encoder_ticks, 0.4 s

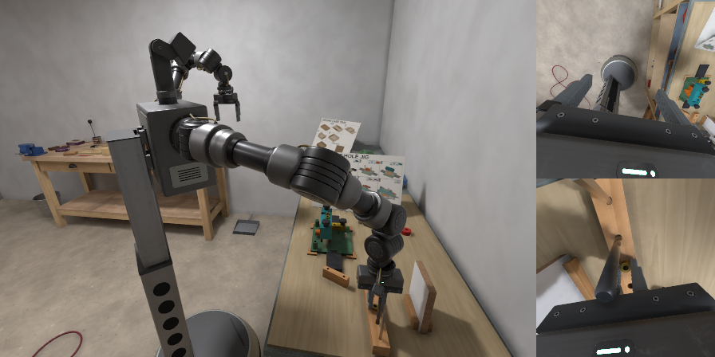R joints 84 70 -124 75 -50 8 50, 402 -643 60, 0 0 -100, -75 67 0, 18. L joints 149 40 -112 133 -73 44 -144, 359 260 488, 1 0 -100, 57 -82 0, 110. Torso joints 887. Base. Camera -112 -998 691, 44 82 -37, 87 -49 -5
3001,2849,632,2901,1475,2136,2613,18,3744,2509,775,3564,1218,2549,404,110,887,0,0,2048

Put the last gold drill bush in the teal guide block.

3112,2900,664,2972,1339,2106,2607,0,3745,2509,775,3564,1218,2549,404,110,887,0,0,2048
